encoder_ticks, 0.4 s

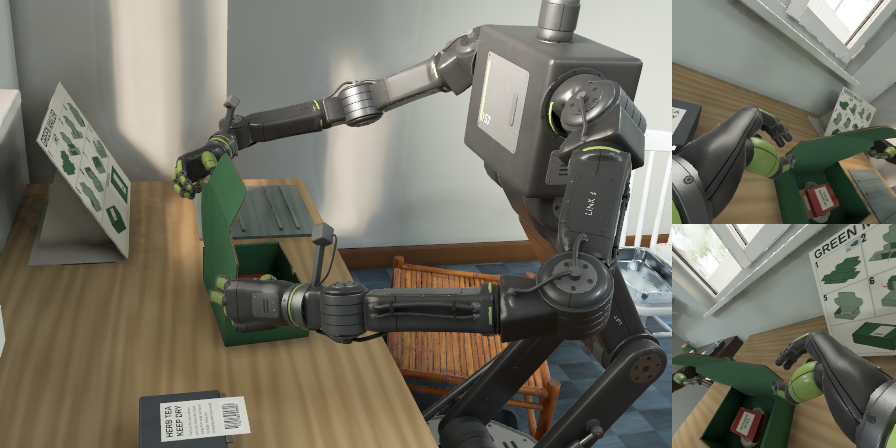R joints 48 40 -49 55 136 -49 -11, 613 -199 166, -9 94 -34, 100 9 -1, 23, tips 15 28 124, 24 64 126, 7 66 125, -10 40 66, -21 39 60. L joints 41 51 -56 82 135 -22 -1, 579 174 164, 8 -93 -36, -100 -9 0, 17, tips 15 -31 124, 24 -64 125, 6 -63 125, -10 -40 66, -21 -39 60. Torso joints 442. Base. Camera 699 1161 739, -24 -87 -42, -97 23 7
2593,2500,1486,2673,3597,1489,1920,23,15,28,124,24,64,126,7,66,125,-10,40,66,-21,39,60,2513,2624,1410,2976,3587,1801,2034,17,15,-31,124,24,-64,125,6,-63,125,-10,-40,66,-21,-39,60,442,0,0,2048

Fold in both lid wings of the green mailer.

2581,2492,1477,2723,3575,1539,1949,7,15,36,125,24,53,125,7,58,125,-10,40,66,-21,39,60,2539,2604,1362,2996,3551,1858,2082,6,15,-36,124,24,-57,125,6,-57,125,-10,-40,66,-21,-39,60,442,0,0,2048
